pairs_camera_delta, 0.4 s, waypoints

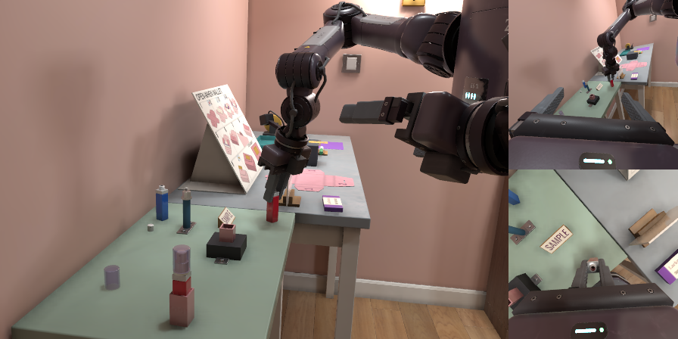R 42 56 1020, -25 86 44, 71 -15 69, 19. L 159 -44 537, -43 -10 90, 85 30 44, 110. Base. Camera 359, 3 -97 -24

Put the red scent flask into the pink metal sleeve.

R: position x=-1 y=-13 z=-5 rotation rx=+0.0 ry=-1.0 rz=-0.3 grip=-19 | L: position x=+0 y=+0 z=+0 | base forward=+0 left=+0 turn_left=+0.0
